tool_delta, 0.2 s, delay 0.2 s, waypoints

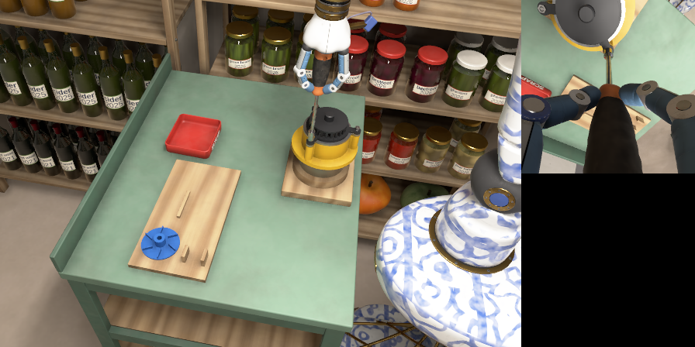R 133 561 765, -3 100 -2, -12 -2 -99, 19, tips 0 -15 146, 16 10 146, -15 9 147. Base. Camera 879, 2 73 68, 100 -3 0

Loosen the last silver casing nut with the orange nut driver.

R500500491501498537485t502511495i475489485m526492485 B500500500
